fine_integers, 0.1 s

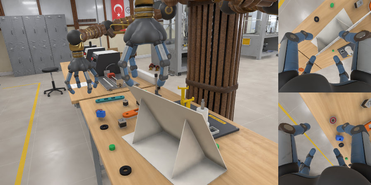R 777 -200 173, -2 0 -100, -8 100 1, 122, tips 0 -75 179, 66 0 179, 0 66 179, -66 0 179. L 732 363 334, 0 0 -100, 0 -100 0, 120, tips 0 75 179, 65 0 179, 0 -65 179, -65 0 179. Base. Camera 1085 851 491, -52 -79 -33, -83 56 -6
77676,-19991,17338,1290,-31235,-87,12161,0,-7528,17927,6594,2,17924,1,6593,17924,-6594,3,17924,73155,36278,33376,-31412,-1,13,12008,0,7486,17920,6458,5,17910,-2,-6482,17915,-6460,5,17909,0,0,0

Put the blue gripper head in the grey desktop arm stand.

80432,-19024,13942,1433,-31373,45,10255,0,-6528,17927,5394,2,17924,1,5393,17924,-5394,3,17924,73163,36305,32958,-31415,-2,15,10094,0,6486,17920,5258,5,17910,-2,-5282,17915,-5260,5,17909,-1,1,0
